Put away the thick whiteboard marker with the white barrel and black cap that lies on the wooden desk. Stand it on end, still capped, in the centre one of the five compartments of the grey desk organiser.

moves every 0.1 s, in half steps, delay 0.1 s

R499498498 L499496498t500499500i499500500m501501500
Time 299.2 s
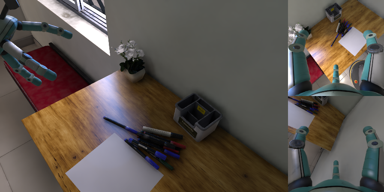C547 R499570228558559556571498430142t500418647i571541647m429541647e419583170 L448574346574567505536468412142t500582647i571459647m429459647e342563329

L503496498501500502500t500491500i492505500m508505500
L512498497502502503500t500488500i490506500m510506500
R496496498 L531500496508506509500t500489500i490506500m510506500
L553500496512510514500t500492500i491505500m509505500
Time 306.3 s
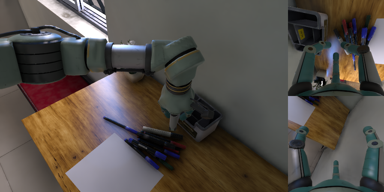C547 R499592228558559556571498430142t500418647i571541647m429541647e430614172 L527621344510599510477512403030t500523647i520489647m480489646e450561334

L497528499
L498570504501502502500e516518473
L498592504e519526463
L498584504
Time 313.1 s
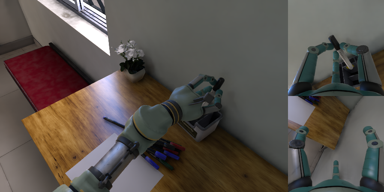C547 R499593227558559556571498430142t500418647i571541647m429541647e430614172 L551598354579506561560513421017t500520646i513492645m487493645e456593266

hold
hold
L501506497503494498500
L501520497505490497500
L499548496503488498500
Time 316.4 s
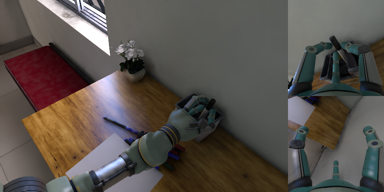C547 R499592228558559556571498430142t500418647i571541647m429541647e430614172 L551618354575503566565514426026t500523646i517490646m483490645e447604278

L476488478t500503500i505498500m495497501
L462478468500504500500t500503500
L449470464500508500500t500503500i504498500m496498500
L437458467500514500500t500507500i506496500m494496500
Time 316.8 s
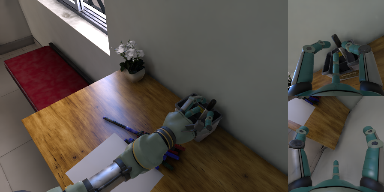C547 R499592228558559556571498430142t500418647i571541647m429541647e430614172 L547616350576503565564514425036t500526646i522488646m478487646e446605272

L429450473500518500500t500504500i504497500m496498500e463522445
L434448484500522500500t500508500i507496500m493496500e457530476
L442452493500524500500t500504500i503498500m496498500e454536507
L461460499500520500500t500506500i505497500m494497500e467530522
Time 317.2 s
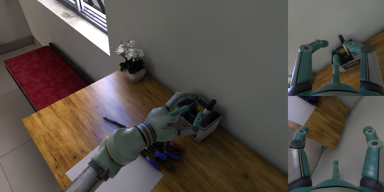C547 R499592227558559556571498430142t500418647i571541647m429541647e430614172 L536609346582503557556514418049t500533647i528484646m472484646e440609261

L477468501502514499500e480518521
L490480499
hold
hold
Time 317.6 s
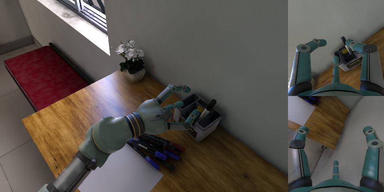C547 R499592228558559556571498430142t500418647i571541647m429541647e430614172 L532604346587503550549514414058t500537647i532482646m468482646e436613263

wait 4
L498498501
hold
hold
hold
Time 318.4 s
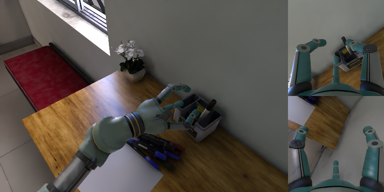C547 R499592227558559556571498430142t500418647i571541647m429541647e430614172 L532604346587503550549514414059t500537647i532481646m467481646e435613264

hold
hold
hold
hold
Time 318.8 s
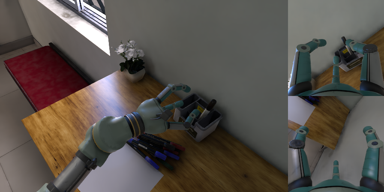C547 R499592227558559556571498430142t500418647i571541647m429541647e430614172 L532604346587503550549514414059t500537647i532481646m467481646e435613264

hold
hold
hold
hold
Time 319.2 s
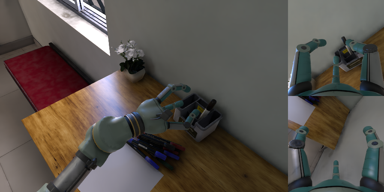C547 R499592227558559556571498430142t500418647i571541647m429541647e430614172 L532604346587503550549514414059t500537647i532481646m467481646e435613264

done
